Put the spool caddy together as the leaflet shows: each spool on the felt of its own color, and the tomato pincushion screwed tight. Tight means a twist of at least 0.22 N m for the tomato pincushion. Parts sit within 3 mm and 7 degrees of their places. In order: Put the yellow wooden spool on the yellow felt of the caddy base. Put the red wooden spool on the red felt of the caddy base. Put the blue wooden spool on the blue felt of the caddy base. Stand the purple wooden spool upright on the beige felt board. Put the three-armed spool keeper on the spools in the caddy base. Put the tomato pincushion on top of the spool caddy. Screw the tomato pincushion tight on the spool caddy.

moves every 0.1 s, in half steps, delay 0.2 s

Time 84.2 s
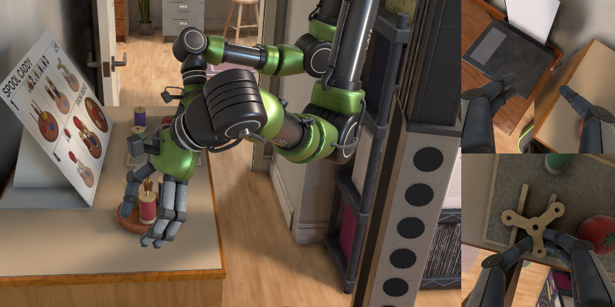C528 R479653552484599496452496588013t500486645i512515647m488517647e563607592 L472617410459587471441500581067t500543645i512458646m488458646e552607474

R502420501
R501398494
R499386480
R495400452500498500500
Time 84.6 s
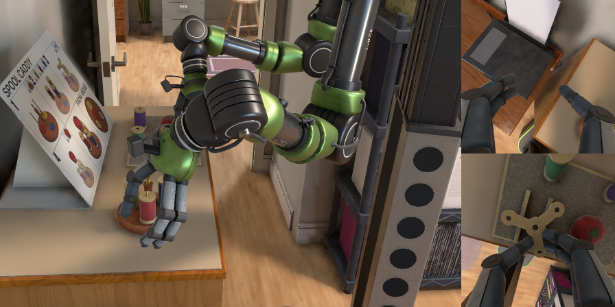C528 R479642551484599495452496588013t500485645i512515646m488516647e561606591 L472617410459587471441500581067t500543645i512458646m488458646e552607474

R493430417500496500500
R488460390
R487478376500496500500
R486482370500496500500
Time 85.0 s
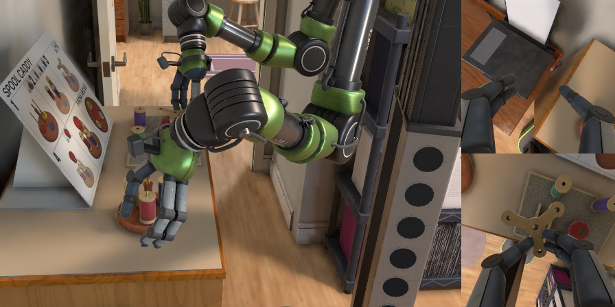C528 R478628539484599496451496587013t500485645i512515646m488516647e553604586 L472617410459587471441500581067t500543645i512458646m488458646e552607474

R488484369500496500500
R488484369498496500500
R488484371498494500500
R486484372
